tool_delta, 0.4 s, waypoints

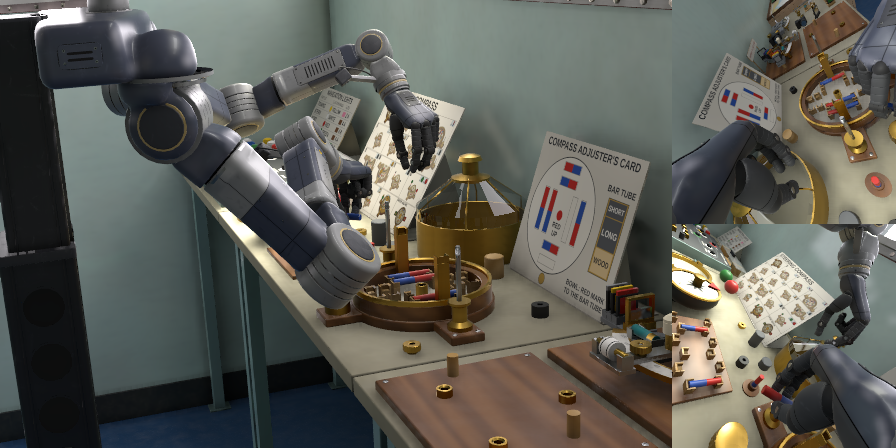R -8 454 1729, 14 95 27, 44 -30 84, 6, tips 15 36 124, 24 57 125, 6 58 125, -10 42 57, -22 42 51. L 119 395 1851, 0 100 0, -60 0 80, 16, tips 15 -31 125, 24 -62 125, 6 -62 125, -10 -40 66, -22 -39 59. Base. Camera 588, -2 26 96, 100 6 0

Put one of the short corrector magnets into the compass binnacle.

R410493484490486538494t502520492i498490496m500490496r499501499l500500500 L500500500500500500501t500500500i500500500m500501500r500500499l500500500 B500500500
